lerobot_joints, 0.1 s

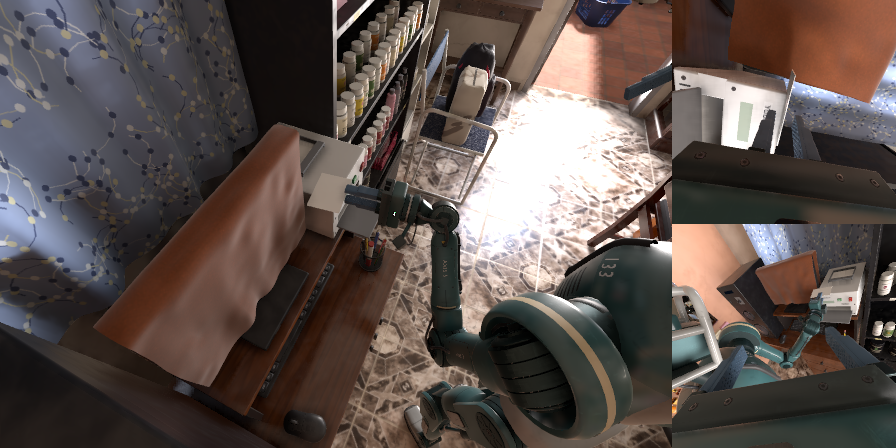R joints 85 43 -16 120 -57 81 23, 278 -100 428, 8 92 -37, 96 -17 -22, 110. L joints 15 -4 -12 122 -70 -73 128, 490 320 161, 62 78 -1, 1 1 100, 24. Torso joints 501. Camera 52 517 719, 55 -20 -81, -35 -94 0
{"right_j1.pos": 84.5, "right_j2.pos": 42.9, "right_j3.pos": -16.1, "right_j4.pos": 119.7, "right_j5.pos": -56.7, "right_j6.pos": 81.5, "right_j7.pos": 23.0, "right_grip.pos": 100, "left_j1.pos": 15.4, "left_j2.pos": -4.4, "left_j3.pos": -12.1, "left_j4.pos": 122.2, "left_j5.pos": -70.5, "left_j6.pos": -73.2, "left_j7.pos": 128.2, "left_grip.pos": 22, "t1.pos": 500.5}

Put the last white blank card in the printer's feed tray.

{"right_j1.pos": 84.6, "right_j2.pos": 42.9, "right_j3.pos": -16.2, "right_j4.pos": 119.7, "right_j5.pos": -56.7, "right_j6.pos": 81.5, "right_j7.pos": 23.0, "right_grip.pos": 100, "left_j1.pos": 15.4, "left_j2.pos": -3.6, "left_j3.pos": -11.2, "left_j4.pos": 122.0, "left_j5.pos": -69.7, "left_j6.pos": -72.5, "left_j7.pos": 128.1, "left_grip.pos": 13, "t1.pos": 500.5}
